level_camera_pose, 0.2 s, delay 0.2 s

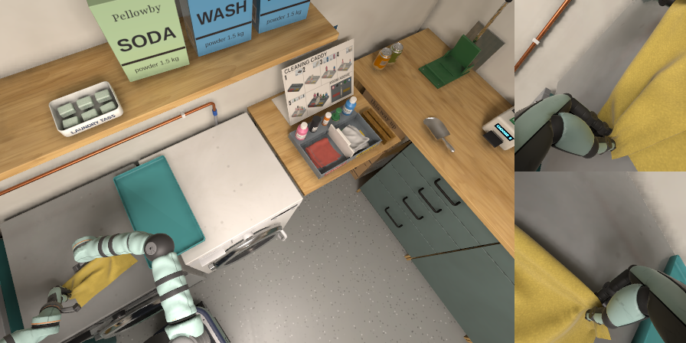R -548 1207 148, 30 92 -26, -49 38 79, 0, tips 13 32 105, 19 41 105, 3 41 105. L -689 1220 -20, -2 100 3, 61 3 -79, 0, tips 13 -31 105, 19 -42 105, 4 -39 105. Base. Camera 1234, 4 92 39, 100 -4 0
R363802287530592474451538579000t500500500i500500500m500500500 L328805245498600503561503421000t500500500i500500500m500500500 B500500500

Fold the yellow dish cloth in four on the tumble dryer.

Rt501513496i498491496m500497498 L327806245498600503561503421000t501487496i498510496m500502499
